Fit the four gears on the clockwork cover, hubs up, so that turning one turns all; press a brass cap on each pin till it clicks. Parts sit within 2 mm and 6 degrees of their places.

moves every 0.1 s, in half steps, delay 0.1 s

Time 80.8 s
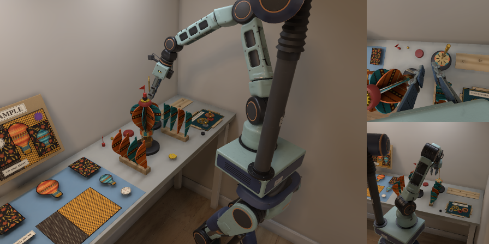C531 R462648555460592502521507598024e558544517

R410538459496466505500
R414544461498468506500
R412550460500468506500
R417556464502468507500
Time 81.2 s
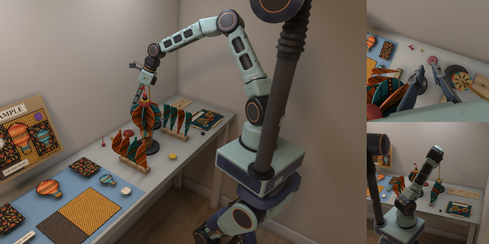C531 R442657547459590488494511599024e546558528

R421558465504468508500
R425566466506468508500
R434572471508470509500
R448576478509470510500
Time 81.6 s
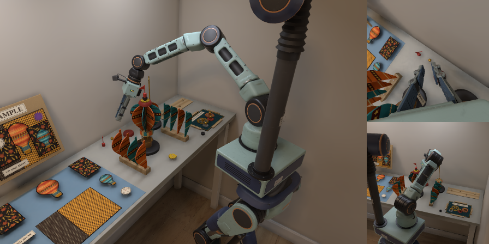C531 R424670539460589479469508595024e531575533

R463576485509470511500
R479562493506478508500
R492542497504486506500
R498520499
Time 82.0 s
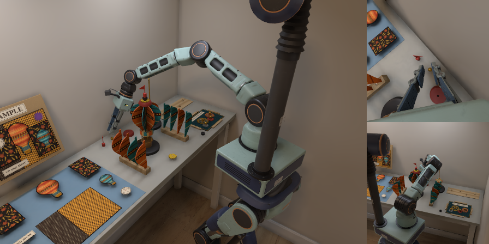C531 R415686535459588475449501586024e522590535

hold
hold
hold
R500514500
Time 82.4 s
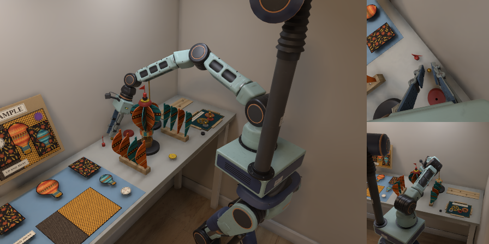C531 R415688535459588475447499585024e522592535

R500528500
R500530500
R500522500
R500512500
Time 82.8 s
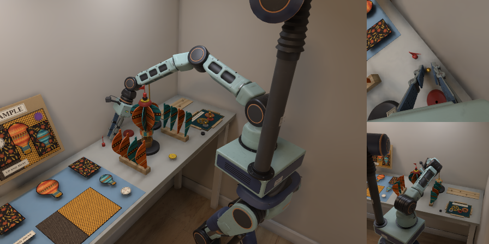C531 R415694535459588475447499585024e521594536

hold
hold
R500500500501500498476
hold
hold
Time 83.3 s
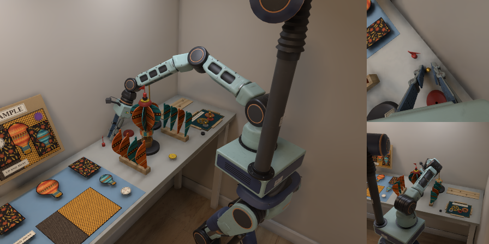C531 R415695535459588475447499585024e521595535

hold
hold
hold
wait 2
R502478501501504498500
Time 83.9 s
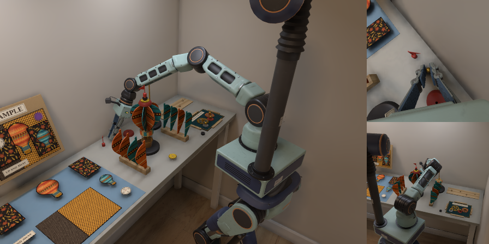C531 R415695535459588475447499585014e521595535

R507452504501510496500
R520428515501516492500
R538418525501522490500
R552416534501526492500
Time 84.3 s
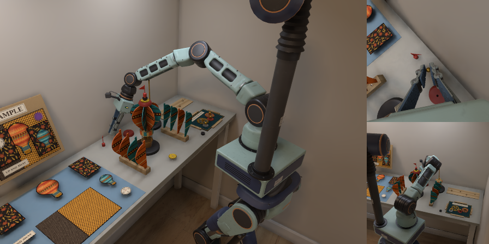C531 R417685536460589479453500588014e523587533

R564424541501526492500
R573430541501528492500e561422487
R578434539502530494500e564422479
R583438536503534497500e566418467
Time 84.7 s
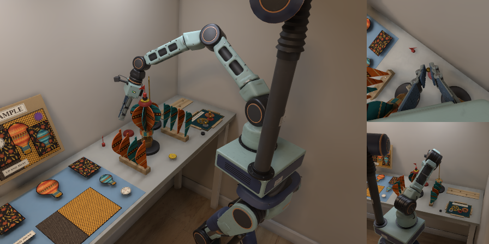C531 R430668545462592488473501596014e534568530

R585442531503534497500e563422458
R587448529505536497500e561426451
R587452529505536497500e556434445
R587458531504536499500
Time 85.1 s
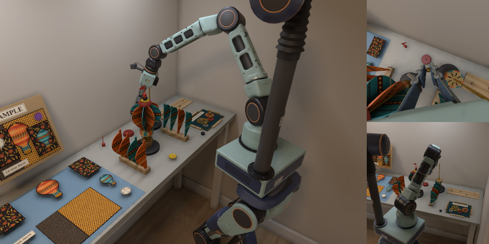C531 R449655552461592501499498600014e549551521

R588464534504536501500
R589472536504536501500
R592480539502536501500
R593490544502536501500
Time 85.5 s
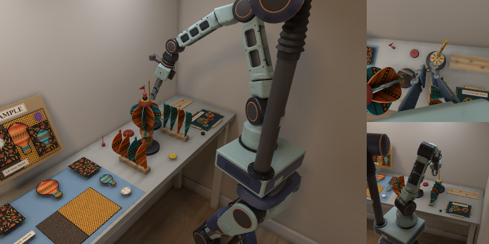C531 R469647559462591515527495596014e560539508

R593500548501536503500
R597512550501536503500
R596522547501534504500
R593534544501532504500
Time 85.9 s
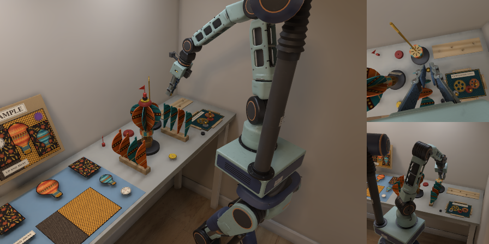C531 R490647569465590526552496585014e567534500

R590542539501530503500
R588552532501530503500
R586560527501530503500
R582568521499528502500
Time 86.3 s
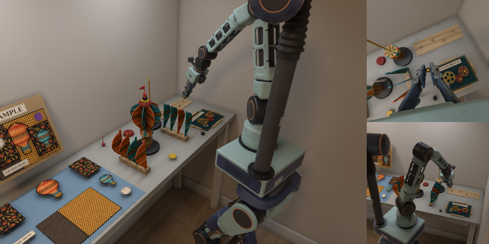C531 R510656577469589534571498570014e571534501

R576574517499528502500
R570582513501532503500
R558584509502532501500
R541578503502528501500
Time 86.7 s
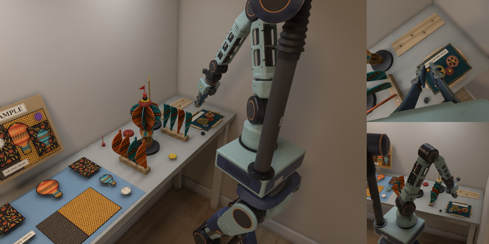C531 R527672581475588541585500553014e569538510

R525564502502524501500
R511542499500516500500
R502524501
R500510500
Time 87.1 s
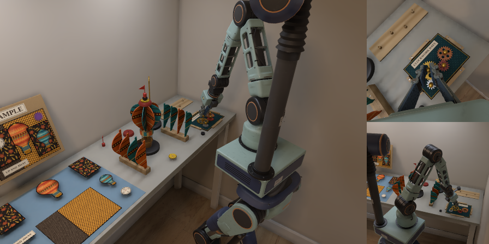C531 R533686582481587545593501537014e561545518

R498502499500500500500
hold
R500500500
hold
